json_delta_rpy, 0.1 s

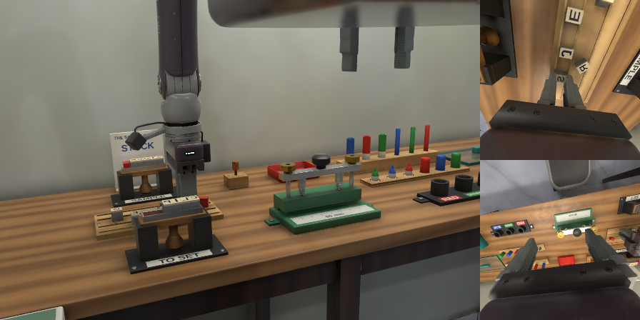R 323 -135 282, 0 0 -100, 0 100 0, 94. L 478 160 35, 1 0 -100, 100 -1 1, 19. Base. Camera -267 331 309, 91 -34 -25, -36 -93 -3

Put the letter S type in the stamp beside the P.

{"left": {"position": {"x": 0.0, "y": 1.0, "z": 10.0}, "grip": 0.00}}
